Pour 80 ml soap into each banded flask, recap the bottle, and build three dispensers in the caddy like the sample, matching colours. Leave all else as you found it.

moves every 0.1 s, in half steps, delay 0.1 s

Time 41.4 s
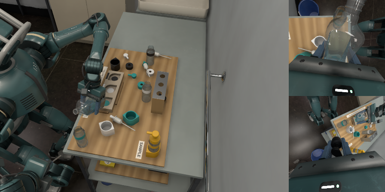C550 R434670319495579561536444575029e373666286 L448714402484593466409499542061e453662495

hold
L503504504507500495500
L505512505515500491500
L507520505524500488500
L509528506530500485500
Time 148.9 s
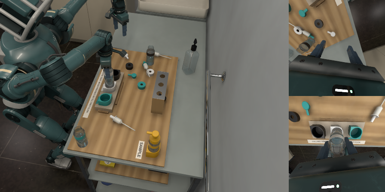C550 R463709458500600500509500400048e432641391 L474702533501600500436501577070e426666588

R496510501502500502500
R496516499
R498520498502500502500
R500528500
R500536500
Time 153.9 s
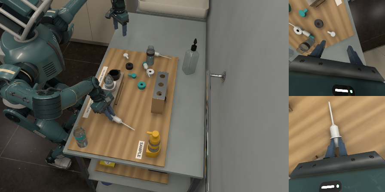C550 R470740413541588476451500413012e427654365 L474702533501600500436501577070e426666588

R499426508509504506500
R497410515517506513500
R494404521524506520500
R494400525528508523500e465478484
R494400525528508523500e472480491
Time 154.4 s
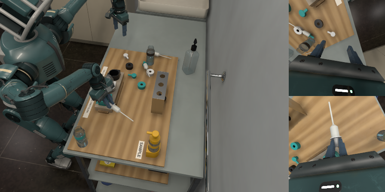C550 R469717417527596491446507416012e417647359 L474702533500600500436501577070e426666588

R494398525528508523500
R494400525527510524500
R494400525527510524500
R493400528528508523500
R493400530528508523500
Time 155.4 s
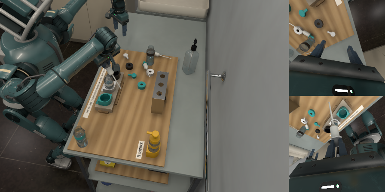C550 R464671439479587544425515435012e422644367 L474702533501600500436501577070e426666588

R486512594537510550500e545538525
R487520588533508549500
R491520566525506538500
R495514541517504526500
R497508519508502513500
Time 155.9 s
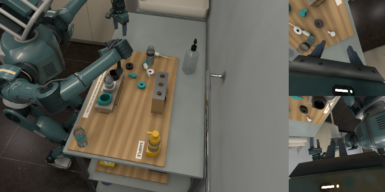C550 R462674459453559566418500442012e432654373 L474702533501600500436501577070e426666588

hold
R500500500
hold
R498502500
R498512502502500498500
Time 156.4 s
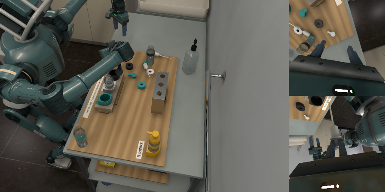C550 R461675460453557567418499443012e433655373 L474702533501600500436501577070e426666588

R498526502
R498550500500500498500
R498574500500500498500
R500582500
R502580498
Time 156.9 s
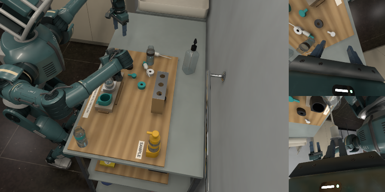C550 R461690460454557567418501443013e434662370 L474702533501600500436501577070e426666588

R500568498
R500554500
R501552496
R501566494
R498570490
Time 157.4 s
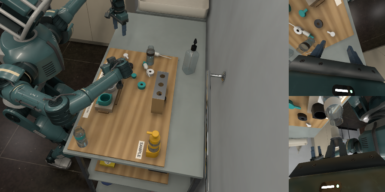C550 R461697462454553571418505443013e435668368 L473702534501600499436501577070e426666588

R500574486 L506502497500500502500
R506502497498500500500 L506502497
L506500497500500500500
hold
hold
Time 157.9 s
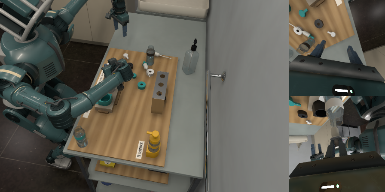C550 R462697462454551573417506444013e435669368 L474702533501600499436501577070e426667588

R500504498 L500500500
hold
hold
R500498500
R500492502
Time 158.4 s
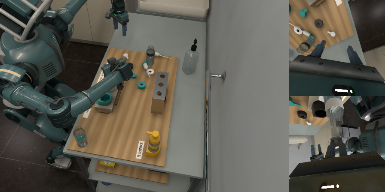C550 R462697462454552572417506444013e435669368 L474702533501600499436501577070e426666588

R501480506
R501464508
R501446506
R500430500
R500422498
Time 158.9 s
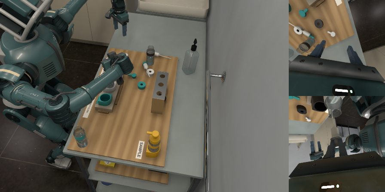C550 R462686463454552572418506444013e434664370 L474702533501600499436501577070e426666588

R500426498
R500446498496500499500
R499468494487500494500e492460514
R499488492480500491500
R499498492476500490500
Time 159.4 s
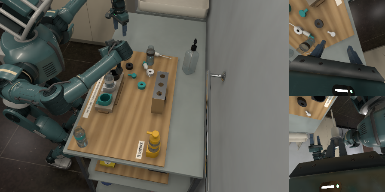C550 R461674462456560567418504443013e432654373 L474702533501600499436501577070e426666588

R501502492476500490500
R501502492478500492500
R501502492484500493500
R499502494489500494500
hold
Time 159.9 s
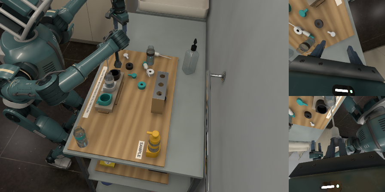C550 R461674460462574556418500443013e431647376 L474702533501600499436501577070e426666588

R500500500498500500500
hold
hold
R498510502
R498520502502500502500
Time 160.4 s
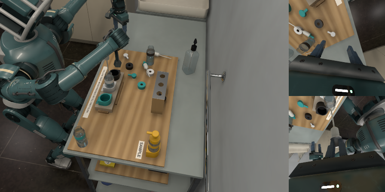C550 R461675460462574555418500443013e431647377 L474702533501600499436501577070e426666588

R500538500
R500556500502500502500
R498570500
R498574500
R500570500
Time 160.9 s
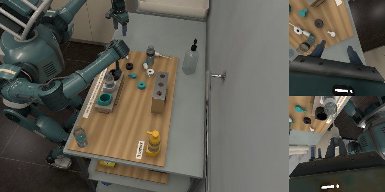C550 R461690460461573556418499443013e433654373 L474702533501600499436501577070e426666588

R500564500
R500554500
R500544498
R500536500
R500532500
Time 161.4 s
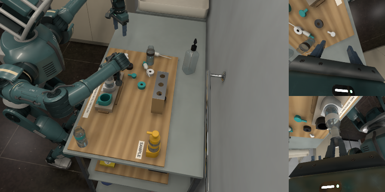C550 R461704460461573556418499443013e434660372 L474702533501600499436501577070e426666588

R500524500
R500516498
R500506500
hold
hold
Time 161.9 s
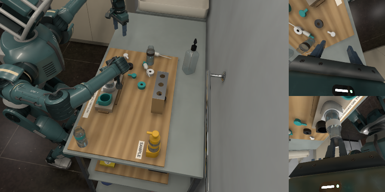C550 R461707460461573556418500443013e435662371 L474702533501600499436501577070e426666588

R500502500500500500517
R500498500
R503486495e496488501
R506468489500500500540
R505456473498500498500
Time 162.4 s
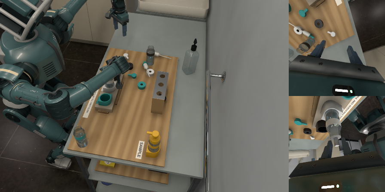C550 R462704459461573556418500443038e434660371 L474702533501600499436501577070e426666588

R500456453493500495500
R485480427486500490500
R471506406479500485500
R464520397477500484500
R464522397475498484500
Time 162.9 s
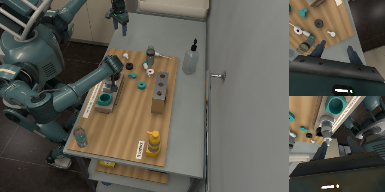C550 R457701438469584545417500444065e422654359 L474702533501600499436501577070e426666588

R464522397475498484500
R463520395475500484500e426492448
R463520395475500484500
R463520395475498484500
R464520397475498484500
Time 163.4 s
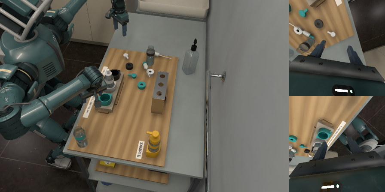C550 R447707410483595525418500443065e402655344 L474702533501600499436501577070e426666588

R466518396475500484500
R465518394475500484500
R466518398475500484500
R471514418480500487500e435534477
R480510443484500493500
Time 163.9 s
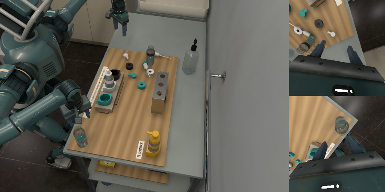C550 R438712384498600504418501443065e381665334 L474702533501600499436501577070e426666588

R491504471491498495500
R498502490
hold
hold
R502512498
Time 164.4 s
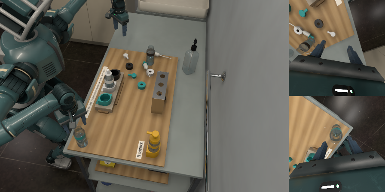C550 R437712380500600500418500443065e378666333 L474702533501600499436501577070e426666588

R504526497
R505542495
R507552495
R505548495
R502536498
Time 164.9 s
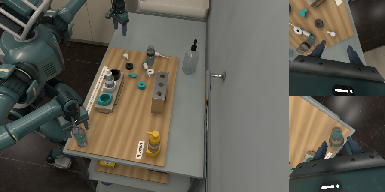C550 R438723379500600500418500443065e379670333 L474702533501600499436501577070e426666588

R500524500
R498516500
R500508500500502500500
hold
hold
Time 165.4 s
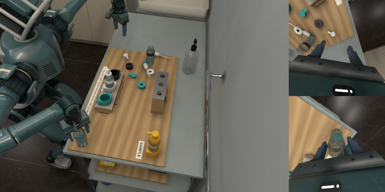C550 R438727379500600500418500443065e379671332 L474702533501600499436501577070e426666588

R500500500500500500460
R500500500500500500460
R500500500500500500460
R500500500500500500460
R500500500500500500490
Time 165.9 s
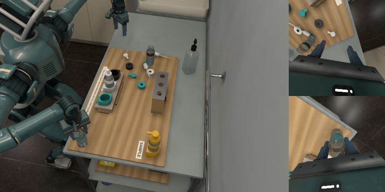C550 R438727379500600500418500443048e379671332 L474702533501600499436501577070e426666588

R500500500500500500490
R500496500500500500490
R500484500
R500468502
R504450511e510470508
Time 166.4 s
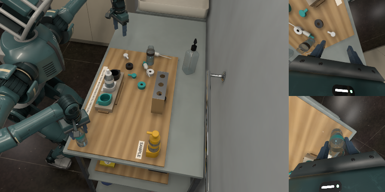C550 R438724379500600500418500443048e379670333 L474702533501600499436501577070e426666588

R511436527e522458512
R518432548e542448521
R523438563e554440529
R525446573
R528456578
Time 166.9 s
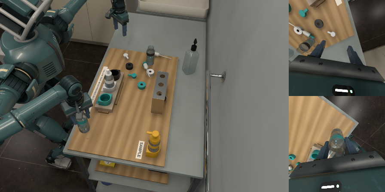C550 R443707392500600500418500443048e390656339 L474702533501600499436501577070e426666588

R531472582
R531484586
R530494588e565458560
R532502590e566464564
R532512588e564474566
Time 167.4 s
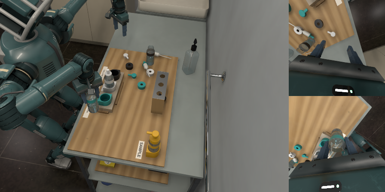C550 R451703416500600500418499443048e409644354 L474702533501600500436501577070e426666588

R531520586
R528522576
R523522563
R516516544
R509510527
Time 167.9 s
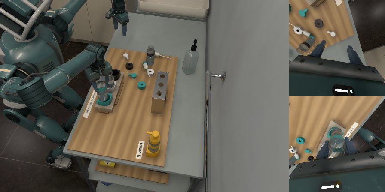C550 R458709434499600500418499443048e422642370 L474702533501600499436501577070e426666588

R504504511
hold
hold
hold
R502502498500500502500
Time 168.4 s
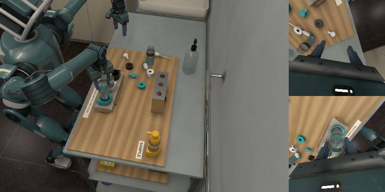C550 R458709436500600500418500443048e423642371 L474702533501600499436501577070e426666588

R506508497502500502500
R504514497502500502500
R502520500
R500530500
R500536500
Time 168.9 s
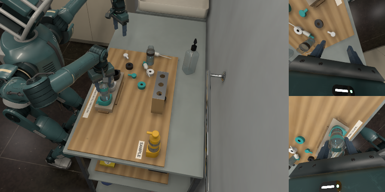C550 R459714436498600501418499443048e425644370 L474702533501600499436501577070e426666588

R500538500
R498538500
R498530500
R500518500
hold
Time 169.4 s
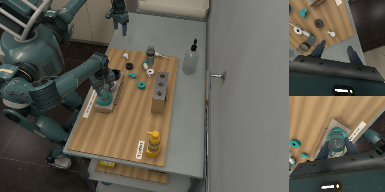C550 R459723436499600501418499443048e427648370 L474702533501600499436501577070e426666588

R500502500
hold
hold
R500500500500500500517 L521506492500508500495
R500496500 L546512484500518500500
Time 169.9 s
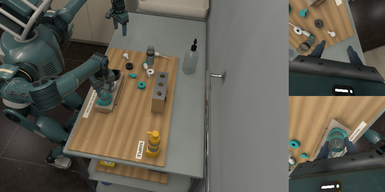C550 R459723436499600501418499443050e427648371 L475703533501600499437501578069e427666587

R502480500 L574518473500530500500
R502460498 L594522467500536500500
R500438498500498500500 L603526464500540500500e569480439
R498424490500494500505 L603526464500542500500e567484433
R491438461500478500500 L603526464500542498500e566494427
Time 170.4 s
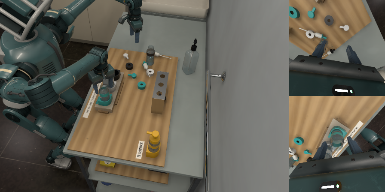C550 R459710435499600501419500442070e424643369 L499709525499600500466500594065e443661573

R483462428500462500500 L599526464500540498500
R477478405500448500500 L582520469500532498500
R473484395500442498500e435530420 L559514477500524498500
R473488393498442498500e430532425 L531508491
R475488393498442500500e429538433 L510502498
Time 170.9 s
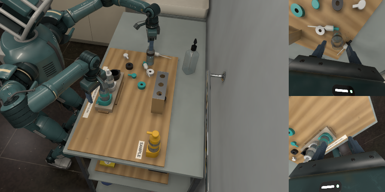C550 R453703410500600501453501412070e408649350 L518714518499600500491500600065e455663558

R473488393498440500500e429542441
R473488395498442500500
R479490414498452500500
R487492439498466500500
R494496468498482500500
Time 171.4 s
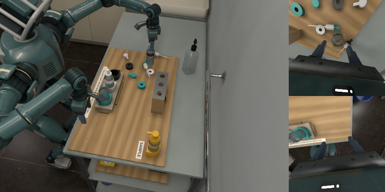C550 R447700386500600500498500400070e391660338 L518714518500600500491500600065e455663558

hold
R500500500 L500500500500502500500
R500500500500500500500
hold
L500502500
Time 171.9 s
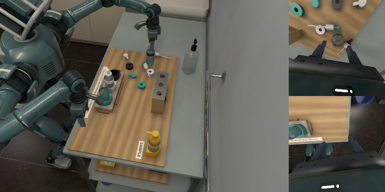C550 R447700384500600500500500400070e391660337 L518714518500600500492500600065e455663558

L502512502
L502526502
L503544504500498500500
L501554506
L501550504
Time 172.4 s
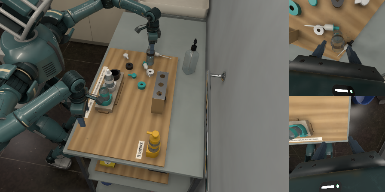C550 R447700384500600500500500400070e391660337 L518722519500600500491500600065e456666559

L500538502
L500526500
L500516500
L500508500
hold
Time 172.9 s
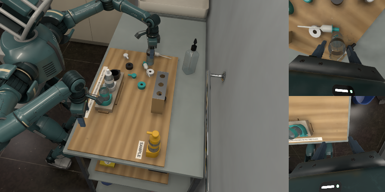C550 R447700384500600500500500400070e391660337 L518729519500600500491500600065e456669560

hold
L500500500500500500460
L500500500500500500460
L500500500500500500460
L500500500500500500460
